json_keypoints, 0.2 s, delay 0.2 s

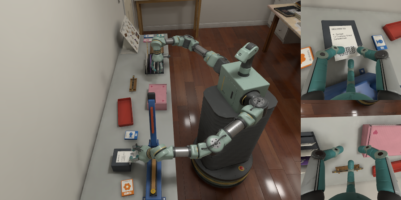R 456 -483 170, 0 10 -99, 73 68 7, 43, tips 0 -30 147, 25 15 147, -26 15 146. L 794 209 96, 58 -51 -64, -9 -82 57, 37, tips 0 26 146, 23 -13 147, -23 -13 147. Base. Camera 780 880 1175, -12 -71 -69, -97 23 -7
{"right": {"points": [456.2, -494.6, 289.5, 432.6, -504.0, 168.0, 478.8, -461.1, 172.2], "thumb": [0.0, -30.0, 146.5], "index": [25.3, 14.7, 146.8], "middle": [-25.7, 14.9, 146.5]}, "left": {"points": [725.4, 270.1, 172.4, 791.8, 185.9, 111.7, 797.0, 232.1, 79.5], "thumb": [0.0, 26.2, 146.3], "index": [22.7, -13.4, 146.6], "middle": [-22.8, -13.1, 146.8]}, "base": [0.0, 0.0, 0.000]}

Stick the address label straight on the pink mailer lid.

{"right": {"points": [456.1, -494.9, 289.5, 432.5, -504.4, 168.0, 479.0, -461.2, 172.2], "thumb": [0.0, -30.0, 146.9], "index": [25.6, 14.9, 146.9], "middle": [-25.6, 14.9, 147.0]}, "left": {"points": [734.2, 267.9, 162.5, 800.9, 183.8, 101.8, 806.1, 230.1, 69.7], "index": [22.3, -13.1, 146.5], "middle": [-22.9, -13.0, 146.7]}}
